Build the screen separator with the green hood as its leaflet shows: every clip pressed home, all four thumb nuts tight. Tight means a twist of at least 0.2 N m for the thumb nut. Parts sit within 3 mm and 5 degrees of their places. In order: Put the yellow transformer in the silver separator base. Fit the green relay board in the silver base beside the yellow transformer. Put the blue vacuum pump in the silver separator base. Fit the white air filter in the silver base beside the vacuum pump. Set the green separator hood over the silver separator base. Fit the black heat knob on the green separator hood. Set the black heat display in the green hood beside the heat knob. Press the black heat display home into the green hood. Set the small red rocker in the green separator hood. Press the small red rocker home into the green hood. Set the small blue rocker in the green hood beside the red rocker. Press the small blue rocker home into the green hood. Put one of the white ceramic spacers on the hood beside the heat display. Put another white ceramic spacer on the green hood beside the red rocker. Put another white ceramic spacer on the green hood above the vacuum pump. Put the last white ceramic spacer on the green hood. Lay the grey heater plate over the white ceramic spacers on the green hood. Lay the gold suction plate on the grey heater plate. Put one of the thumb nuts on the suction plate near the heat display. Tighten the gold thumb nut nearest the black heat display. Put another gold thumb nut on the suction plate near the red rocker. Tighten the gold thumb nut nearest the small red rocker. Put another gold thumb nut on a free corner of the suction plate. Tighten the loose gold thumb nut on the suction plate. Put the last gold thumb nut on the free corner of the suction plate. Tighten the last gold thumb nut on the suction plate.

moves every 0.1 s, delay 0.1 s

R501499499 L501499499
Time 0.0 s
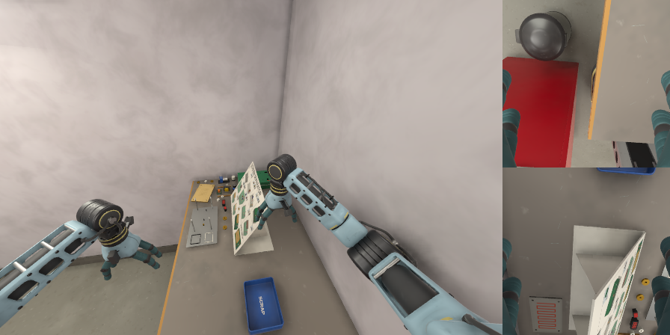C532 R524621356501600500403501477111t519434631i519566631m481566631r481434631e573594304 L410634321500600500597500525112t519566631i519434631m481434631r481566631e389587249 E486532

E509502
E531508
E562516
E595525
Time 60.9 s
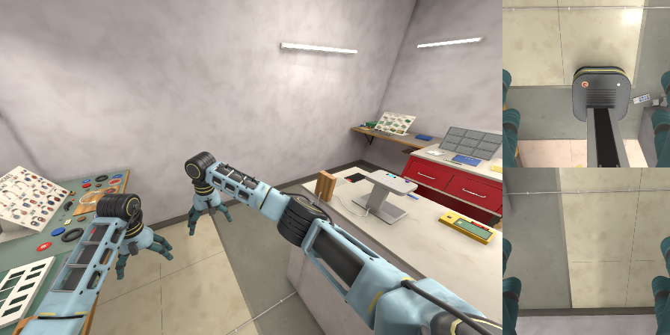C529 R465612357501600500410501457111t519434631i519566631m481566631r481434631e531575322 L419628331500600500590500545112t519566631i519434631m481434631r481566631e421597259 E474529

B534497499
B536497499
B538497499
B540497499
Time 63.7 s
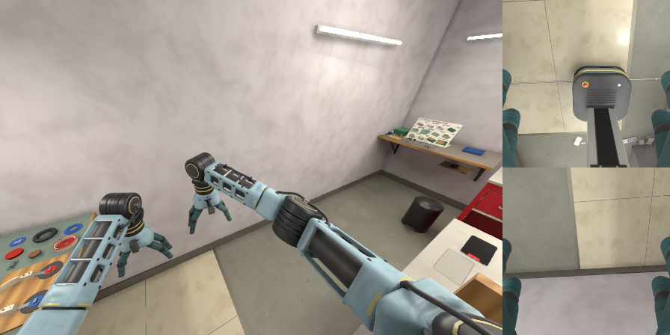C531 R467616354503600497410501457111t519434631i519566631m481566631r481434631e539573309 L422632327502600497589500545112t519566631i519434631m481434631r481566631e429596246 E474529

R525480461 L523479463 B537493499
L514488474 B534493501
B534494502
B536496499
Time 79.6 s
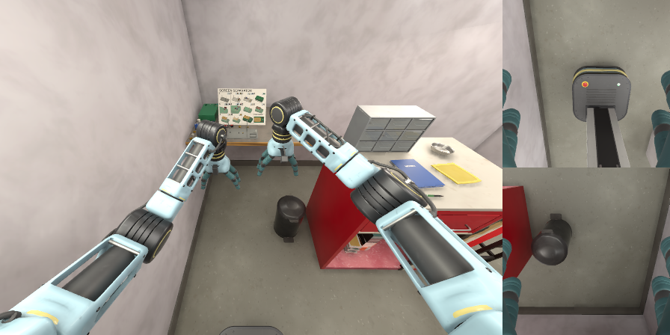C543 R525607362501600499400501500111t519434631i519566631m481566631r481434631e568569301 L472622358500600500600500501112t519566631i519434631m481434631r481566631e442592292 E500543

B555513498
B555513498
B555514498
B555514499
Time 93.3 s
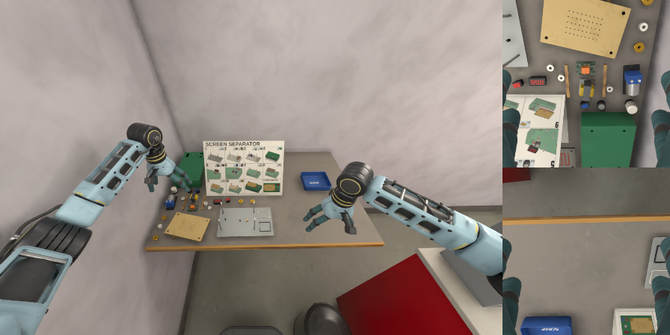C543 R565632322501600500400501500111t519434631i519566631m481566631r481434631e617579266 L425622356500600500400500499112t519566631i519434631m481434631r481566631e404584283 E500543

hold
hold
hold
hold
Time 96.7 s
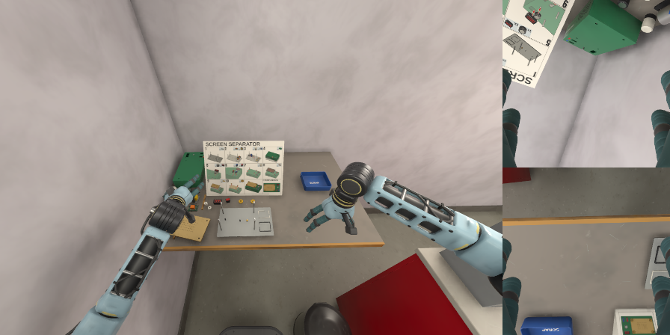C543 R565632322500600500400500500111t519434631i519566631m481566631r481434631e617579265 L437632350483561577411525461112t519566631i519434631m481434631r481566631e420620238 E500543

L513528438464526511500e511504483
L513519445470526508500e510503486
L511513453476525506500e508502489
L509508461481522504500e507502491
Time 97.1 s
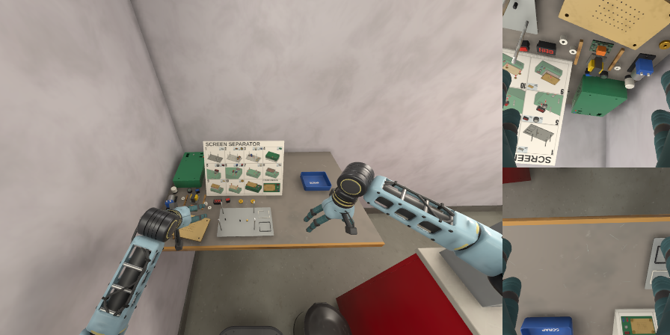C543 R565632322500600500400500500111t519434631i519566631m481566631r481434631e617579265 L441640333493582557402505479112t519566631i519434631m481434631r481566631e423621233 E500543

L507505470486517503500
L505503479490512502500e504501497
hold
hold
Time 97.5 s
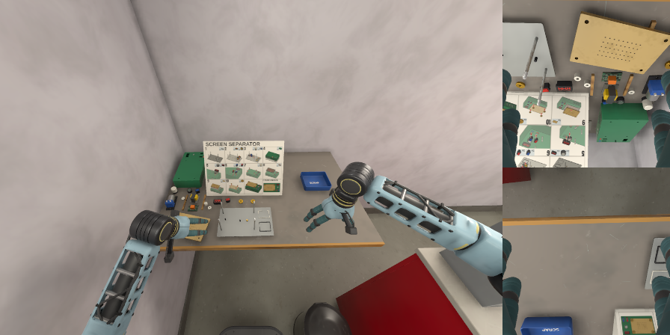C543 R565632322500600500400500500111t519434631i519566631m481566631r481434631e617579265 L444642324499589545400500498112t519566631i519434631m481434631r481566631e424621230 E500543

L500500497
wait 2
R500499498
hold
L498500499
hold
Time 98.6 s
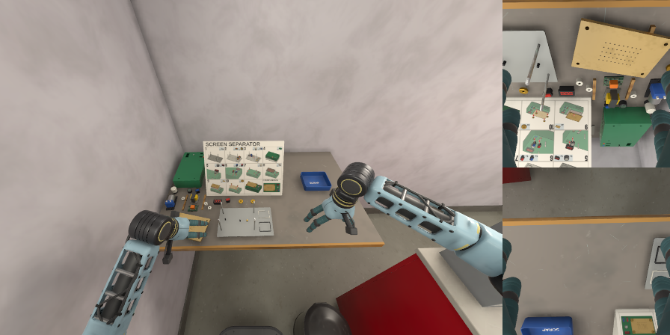C543 R565632322500600500400500500111t519434631i519566631m481566631r481434631e617579265 L444642323500590543400500499112t519566631i519434631m481434631r481566631e424621230 E500543

B511501492
B521503485
B532504478
B540504473
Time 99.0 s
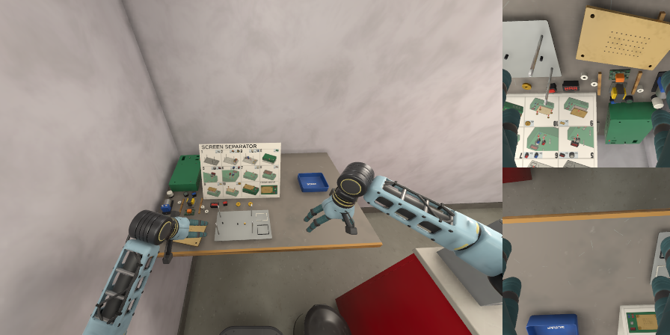C543 R565632322500600500400500500111t519434631i519566631m481566631r481434631e617579267 L443642324500590544400500499112t519566631i519434631m481434631r481566631e424621230 E500543

B546504468
R500501502 B551505465
B554505462
B554505462
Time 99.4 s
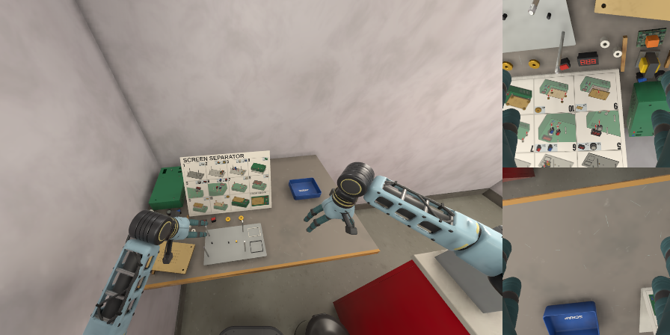C543 R565632322501600500400501500111t519434631i519566631m481566631r481434631e617579264 L444643323500590543400500499112t519566631i519434631m481434631r481566631e425621226 E500543

B552505464
B549504466
B543504470
B536504475
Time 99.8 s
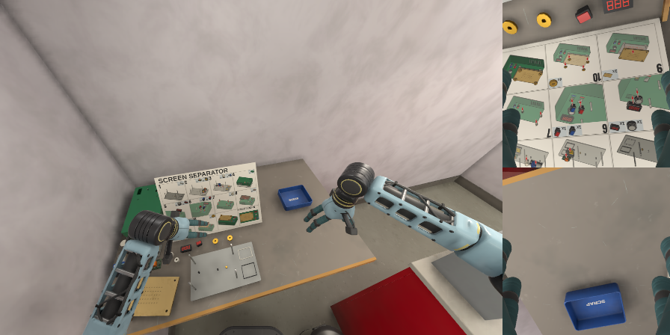C543 R565632321501600500400501500111t519434631i519566631m481566631r481434631e618579264 L444643322500590543400500499112t519566631i519434631m481434631r481566631e425621228 E500543

B527503481
B517502488
hold
hold
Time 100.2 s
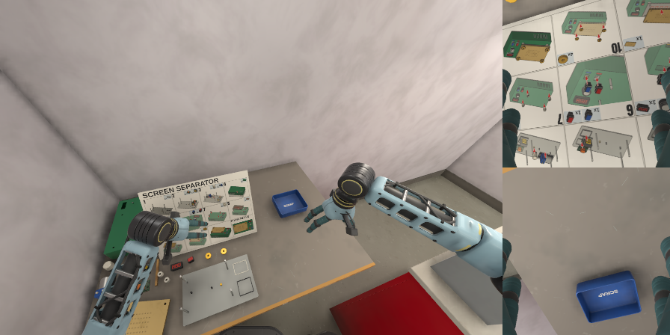C543 R565632320500600500400500500111t519434631i519566631m481566631r481434631e618578263 L444643321500590543400500499112t519566631i519434631m481434631r481566631e424621227 E500543

hold
hold
hold
hold
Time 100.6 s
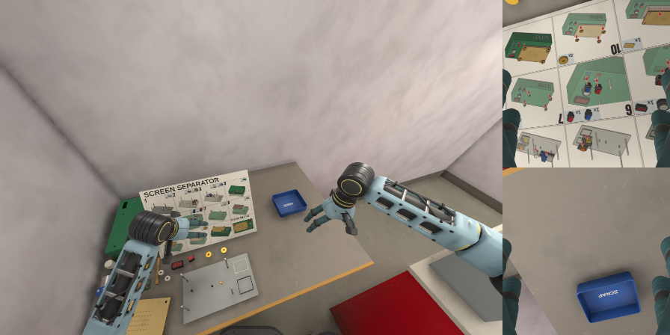C543 R565632322500600500400500500111t519434631i519566631m481566631r481434631e617579266 L443642323500590543400500499112t519566631i519434631m481434631r481566631e424621230 E500543

hold
hold
hold
hold
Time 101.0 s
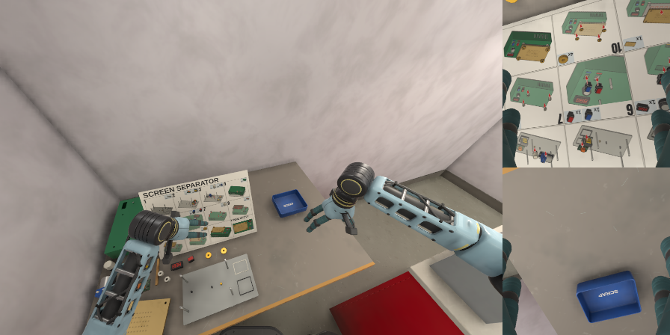C543 R565632321500600500400500500111t519434631i519566631m481566631r481434631e617579265 L444642322500590543400500499112t519566631i519434631m481434631r481566631e424621229 E500543

hold
hold
hold
hold
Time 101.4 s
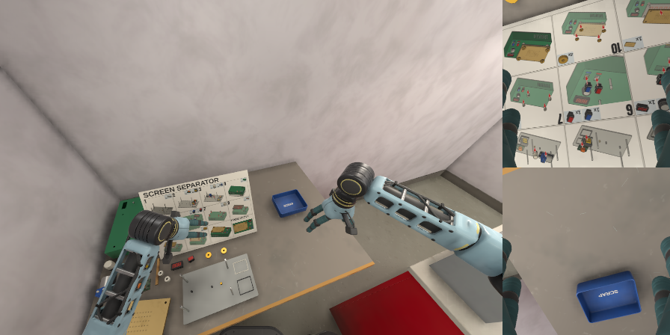C543 R565632322500600500400500500111t519434631i519566631m481566631r481434631e617579265 L443642323500590543400500499112t519566631i519434631m481434631r481566631e424621230 E500543

hold
hold
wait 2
R499498499
R499494499e499495501 L500501499e500495499
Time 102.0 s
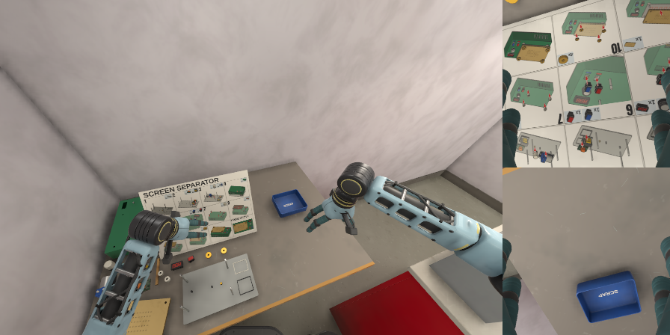C543 R565632322500600500400500500111t519434631i519566631m481566631r481434631e617579265 L443642323500590543400500499112t519566631i519434631m481434631r481566631e424621230 E500543

R499489499e499490501 Le500489496
R500484499e499484501 Le501483494
R500481499e499481500 L499499499e501480493
R500481499e500481500 Le501480494
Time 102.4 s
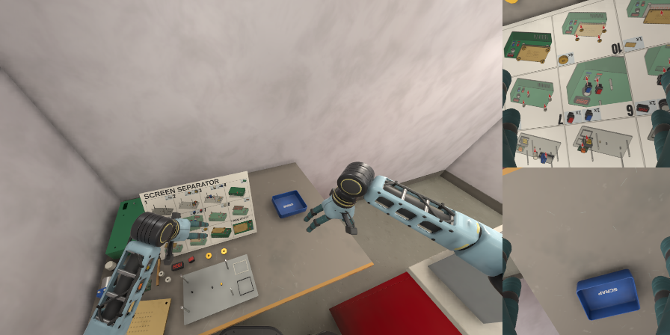C543 R565632322501600500400501500111t519434631i519566631m481566631r481434631e617579265 L444645323500590543400500499112t519566631i519434631m481434631r481566631e424621229 E500543

R500483499e499484501 Le500483495
R499488499
hold
hold
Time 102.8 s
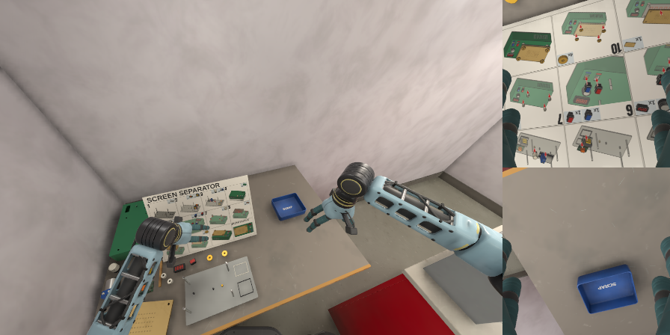C543 R565632322501600500400501500111t519434631i519566631m481566631r481434631e617579265 L443651323500590543400500499112t519566631i519434631m481434631r481566631e425621227 E500543

hold
hold
L492504488494496499500
L484509477488492498500
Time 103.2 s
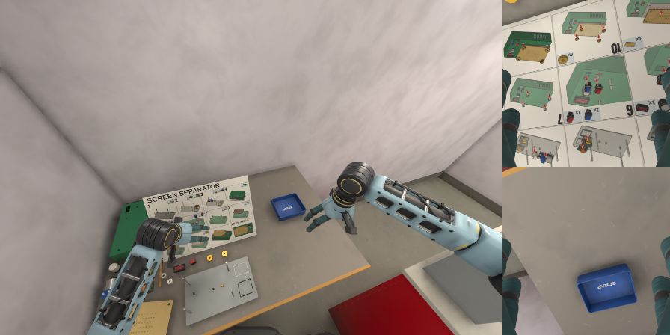C543 R565632322500600500400500500111t519434631i519566631m481566631r481434631e617579265 L443651322499591542400500498112t519566631i519434631m481434631r481566631e424621226 E500543

L478512469483489497500
L475513466481488497500
L475514465480487497500
L475514465479487497500
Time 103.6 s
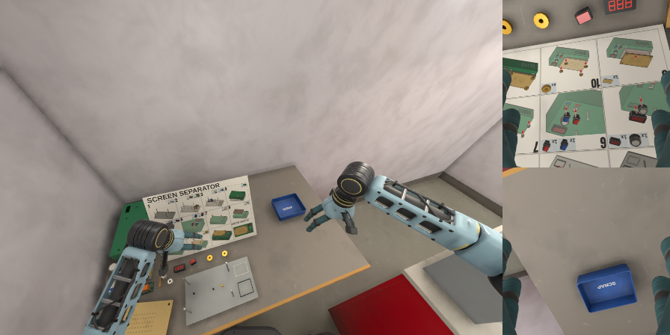C543 R565632322500600500400500500111t519434631i519566631m481566631r481434631e617579265 L437655313499596526401502487112t519566631i519434631m481434631r481566631e424621225 E500543

R500500499 L475514466479487497500e503499500
L477513468480488498500
L483509476486491498500
hold
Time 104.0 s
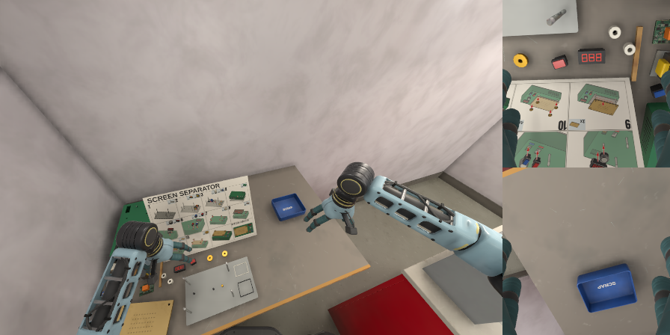C543 R565632322500600500400500500111t519434631i519566631m481566631r481434631e617579265 L429661301500600503404501472112t519566631i519434631m481434631r481566631e425621224 E500543

L496502493496498500500
hold
hold
hold
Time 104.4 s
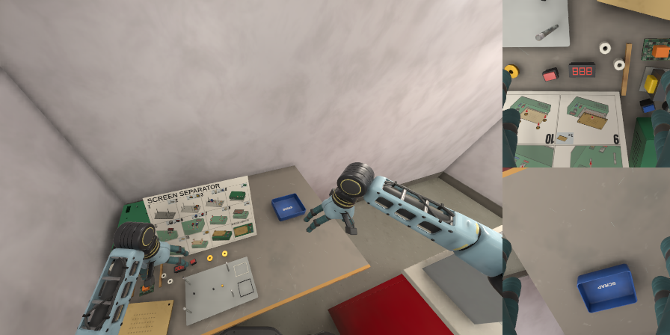C543 R565633322500600500400500500111t519434631i519566631m481566631r481434631e617579265 L428661300500600500404500470112t519566631i519434631m481434631r481566631e425621224 E500543

L489502496t500488500i500512500m500512500r500488500
L478505493
L469507490t500489500i500511500m500511500r500489500
L465509489t500490499i500510499m500510499r500490499
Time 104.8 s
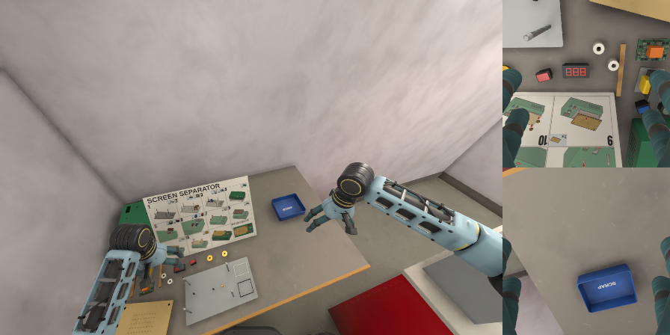C543 R565633322500600500400500500111t519434631i519566631m481566631r481434631e617579265 L424662299500600499404500470095t519555631i519444632m481444632r481556632e423620223 E500543

L464509489t500489500i500511500m500511500r500489500
L464510489t500489500i500511500m500511500r500489500
L464510489t500488500i500512500m500512500r500488500
L464510489t500489500i500511500m500511500r500489500e492495491
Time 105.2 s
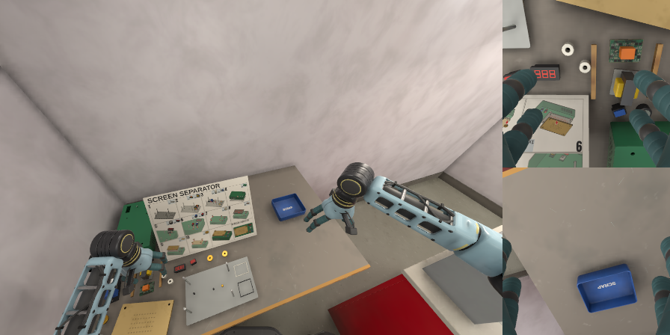C543 R565633322500600500400500500111t519434631i519566631m481566631r481434631e617579265 L411666295501600499404500471068t519541631i519457631m481457631r481543631e419618219 E500543

L465509489501500501500t500495500i500510500m500510500r500490500
L467508490t500496500i500505500m500505500r500495500
L477506492t500499500i500501500m500501500r500499500
L487503495t500493499i500508499m500508499r500492499
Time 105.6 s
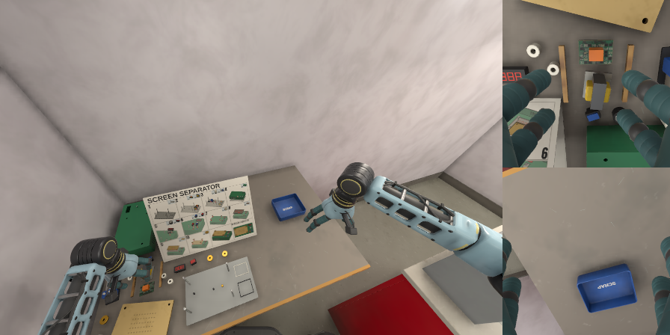C543 R566632322500600500400500500111t519434631i519566631m481566631r481434631e617579265 L401669292500600500404500471053t519534631i519465631m481465631r481535631e416616217 E500543

Lt500499500i500501500m500501500r500499500
Lt500495499i500508499m500508499r500492499
Lt500502500i500498500m500498500r500502500
Li500498500m500498500r500502500
hold
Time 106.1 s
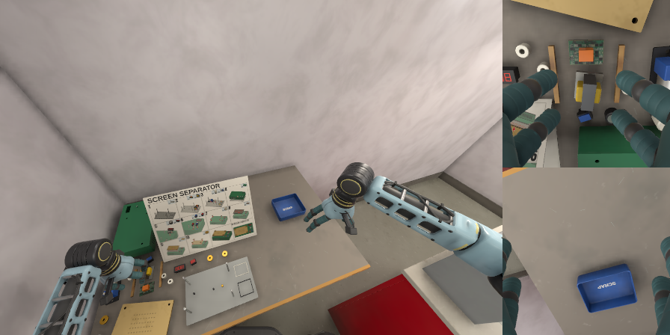C543 R565633322501600500400501500111t519434631i519566631m481566631r481434631e617579265 L399669292500600500404500471045t519531631i519469631m481469631r481530631e416616216 E500543

hold
hold
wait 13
L497507505500501500500
L494514512500503500500
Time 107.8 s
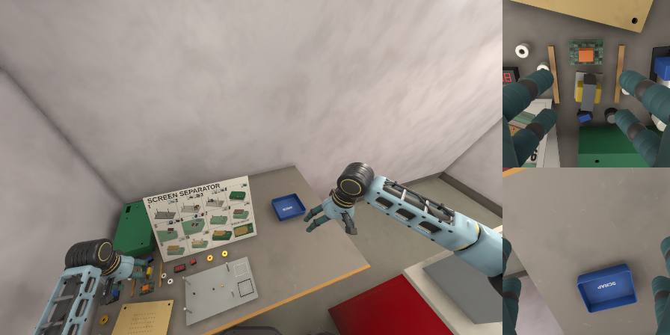C543 R565632322501600500400501500111t519434631i519566631m481566631r481434631e617579265 L399670292500600500404500471049t519533631i519467631m481467631r481533631e416616217 E500543

L491520518500505500500
L491522520500505500500
L491522521500505500500
L492520519500505500500
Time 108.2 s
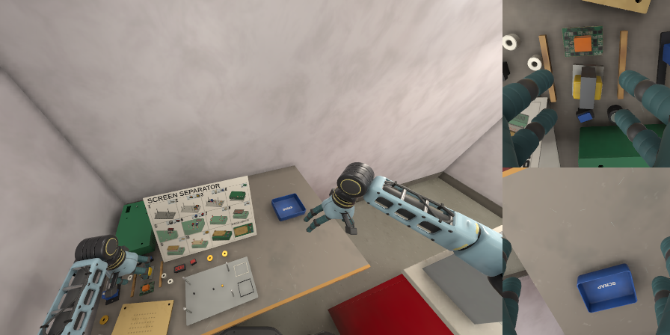C543 R566632322501600500400501500111t519434631i519566631m481566631r481434631e617579265 L396677298500600499403500476049t519533631i519467631m481467631r481533631e414616223 E500543

L494514513
L497507507
L499502502501501501500
hold
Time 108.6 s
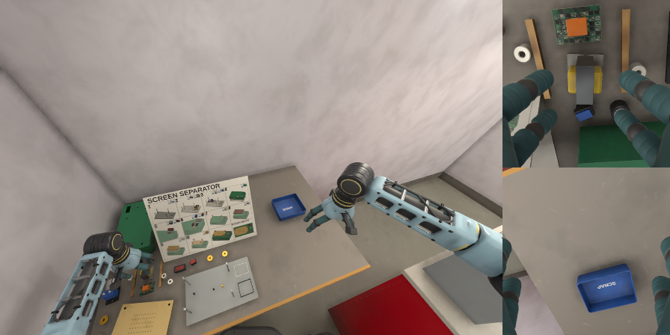C543 R566632322501600500400501500111t519434631i519566631m481566631r481434631e617579265 L395680302500600499402500479049t519533631i519467631m481467631r481533631e413617227 E500543

hold
hold
hold
hold
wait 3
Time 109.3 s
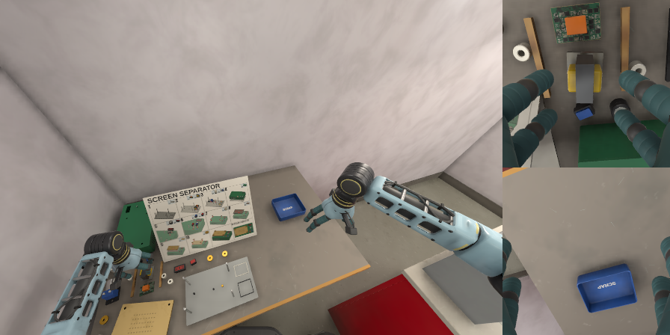C543 R565632322501600500400501500111t519434631i519566631m481566631r481434631e617579265 L395680302499600500402499479049t519533631i519467631m481467631r481533631e413617227 E500543

L500501499
L500503499
L500505499
L500506499
L499507499
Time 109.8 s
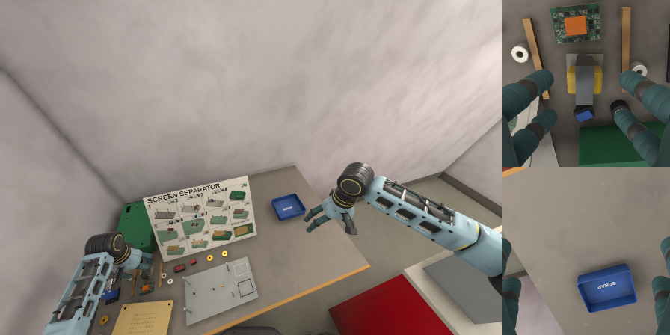C543 R566632322501600500400501500111t519434631i519566631m481566631r481434631e617579265 L395681302499600500402499479049t519533631i519467631m481467631r481533631e413617227 E500543

L499507499
L500507499
L500507500
L500507499
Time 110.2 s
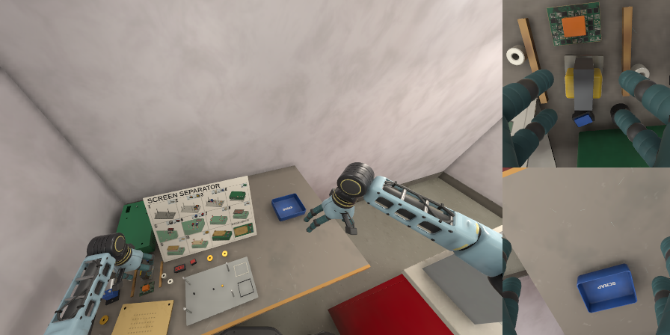C543 R566632322501600500400501500111t519434631i519566631m481566631r481434631e617579265 L395684302500600499402499479049t519533631i519467631m481467631r481533631e413617228 E500543

L500507499
L500507499
L500508499
L500508499
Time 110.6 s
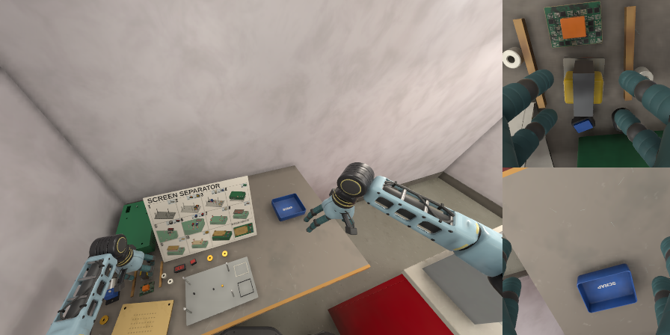C543 R566632322501600500400501500111t519434631i519566631m481566631r481434631e617579265 L395686302500600499402499479049t519533631i519467631m481467631r481533631e413617228 E500543

L501507499
L501507499
L501507499
L500507500501500499500
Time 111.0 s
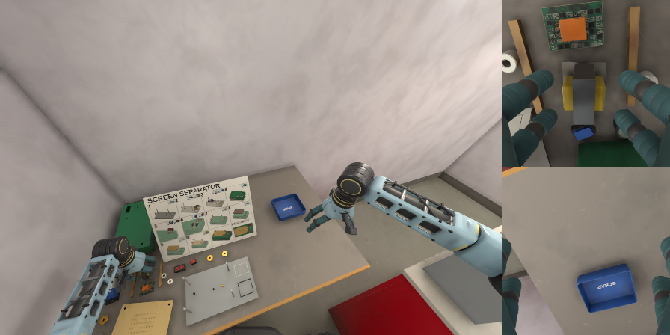C543 R566632322501600500400501500111t519434631i519566631m481566631r481434631e617579265 L395689302500600499402499479049t519533631i519467631m481467631r481533631e414617229 E500543

L500507500
L500506499
hold
hold
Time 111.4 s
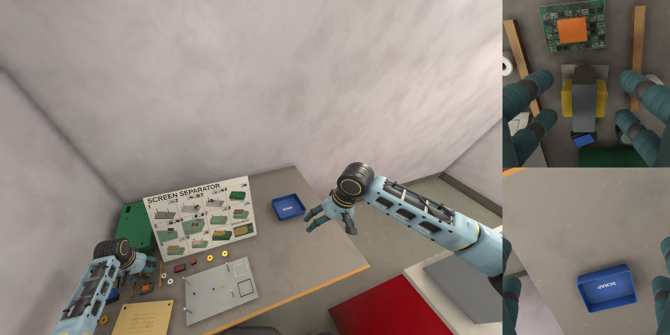C543 R566632322501600500400501500111t519434631i519566631m481566631r481434631e617579265 L395691302500600500402501479049t519533631i519467631m481467631r481533631e414617230 E500543

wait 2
Lt500495500i500505500m500505500r500495500
hold
Lt500495500i500505500m500505500r500495500
Lt500495500i500505500m500505500r500495500
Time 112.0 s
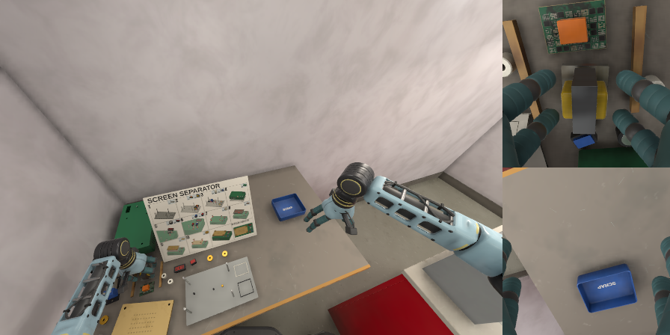C543 R566632322501600500400501500111t519434631i519566631m481566631r481434631e617579265 L395691302500600500402500479043t519529631i519470631m481470631r481530631e414617230 E500543

Lt500495500i500505500m500505500r500495500
Lt500496500i500505500m500505500r500495500
Lt500496500i500505500m500505500r500495500
Lt500496500i500505500m500501500r500495500
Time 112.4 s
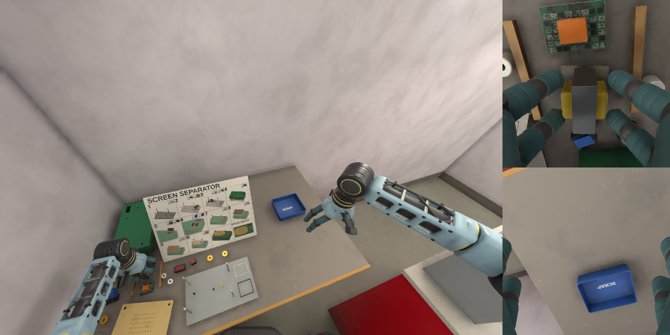C543 R565632322501600500400501500111t519434631i519566631m481566631r481434631e617579265 L395691302500600500402500479031t519523631i519476631m481475631r481524631e414617230 E500543

Lt500496500i500505500m500499500r500495500
Lt500496500i500505500m500499500r500500499
Lt500496500i500505500
Lt500496500i500506500r500501500
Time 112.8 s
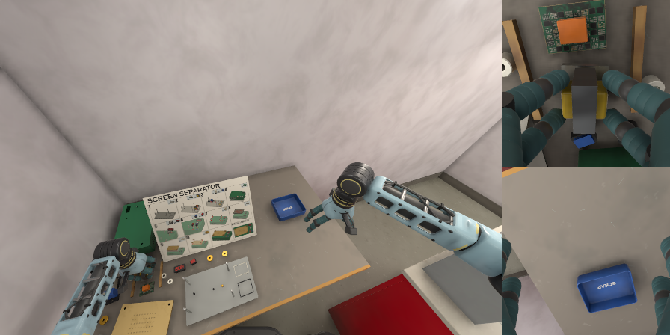C543 R565632322501600500400501500111t519434631i519566631m481566631r481434631e617579265 L395691302500600500402500479023t519519631i519480631m481474631r481522631e414617230 E500543

Lt500496500i500506500
Lt500496500i500503499
Lt500495500i500500499
Lt500496499i500508497m500508498r500492498
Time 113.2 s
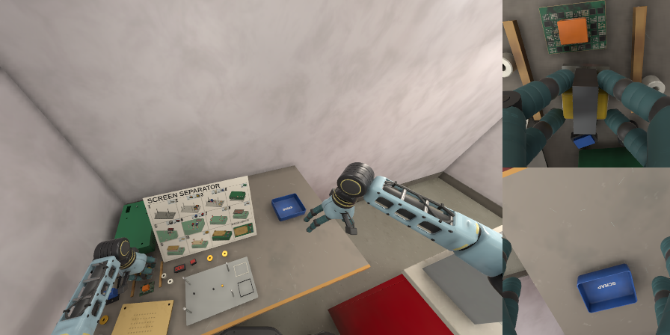C543 R565632322501600500400501500111t519434631i519566631m481566631r481434631e617579265 L395691302500600500402500479016t519515631i519483632m481474631r481524631e414617230 E500543

Lt500491496i500519493m500518495r500483495
Lt500487493i500526488m500525491r500477491
Lt500490495i500521491m500515495r500484494
Lm500510496
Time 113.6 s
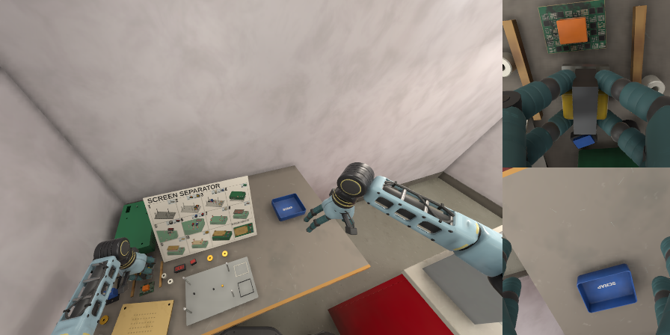C543 R566632322501600500400501500111t519434631i519566631m481566631r481434631e617579265 L395691302500600500402500479012t519514631i519485631m481482630r481516630e414617230 E500543

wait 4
L501499499
hold
hold
hold
L501489498e502501498
L502479498
L502471498
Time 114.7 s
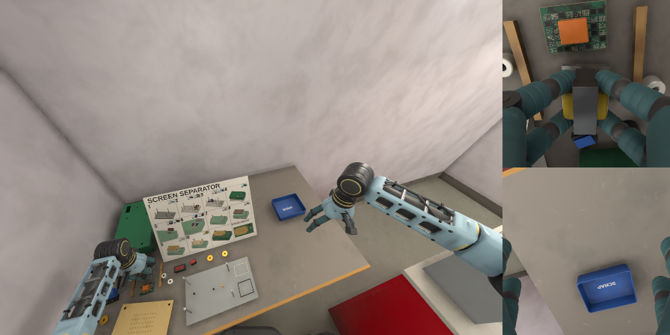C543 R566632322501600500400501500111t519434631i519566631m481566631r481434631e618579265 L395691302501600500402501479012t519514630i519485631m481482630r481516630e415618229 E500543

L504468497
L512465497499499500500t500488495i500522490m500513495r500486494
L522463498499497500500t500486494i500524489m500516494r500483493
L529462498499496500500t500485493i500526487m500518492r500481491
